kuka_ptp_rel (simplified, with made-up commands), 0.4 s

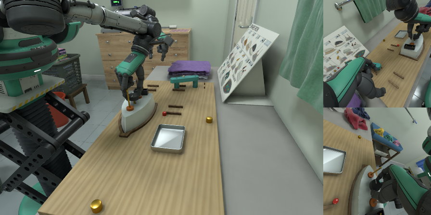R joints 109 -2 -110 71 -68 113 9, 444 1 105, -1 -1 -100, -50 -87 2, 18, tips 15 25 124, 15 70 125, 6 45 63, -10 43 56, -22 42 51. L joints 120 92 -111 113 110 -56 -9, 452 312 155, -12 -23 -97, -87 49 -1, 39, tips 15 -10 124, 15 -84 125, 6 -43 74, -10 -40 66, -21 -39 59. Torso joints 220. Base. Camera 669 -533 364, -21 85 -48, 98 21 -4

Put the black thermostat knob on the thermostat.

R: PTP_REL {A1 -1.50, A2 0.21, A3 1.36, A4 0.24, A5 -2.33, A6 0.46, A7 0.49}
R: GRIP(2.6)
L: PTP_REL {A1 0.17, A2 0.11, A3 0.17, A4 0.11, A5 0.00, A6 -0.22, A7 0.11}
L: GRIP(39.3)
SET_torso({t1 -1.2})
